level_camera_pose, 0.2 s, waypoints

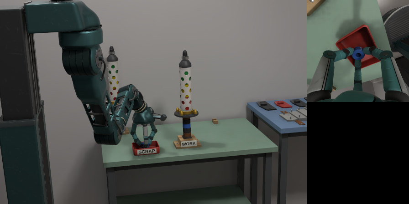R -65 686 1864, 0 100 0, -79 0 -62, 28, tips 0 -22 152, 20 12 152, -19 11 152. Base. Camera 721, -1 26 96, 100 4 0
R484672716500600500421500438028t500500500i500500500m500500500 B500500500

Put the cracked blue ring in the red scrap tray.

R484673716500600500421500438013t500505498i493496498m507496498
